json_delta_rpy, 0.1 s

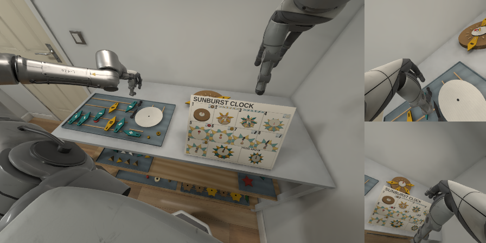R 449 2 1325, 0 0 -100, 100 0 0, 104, tips 9 -10 133, 25 112 135, 7 113 135, -11 113 131. L 558 520 1034, 0 2 -100, -98 -21 0, 23, tips 15 -23 122, 17 -78 124, 7 -47 80, -11 -44 71. Base. Head 26 49. Camera 124 37 1480, 59 29 -76, 44 -90 0

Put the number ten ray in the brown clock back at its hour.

{"left": {"position": {"x": -2.2, "y": 15.7, "z": -6.1}, "rotation": {"roll": 0.2, "pitch": 0.5, "yaw": 6.6}, "grip": 0.23}}
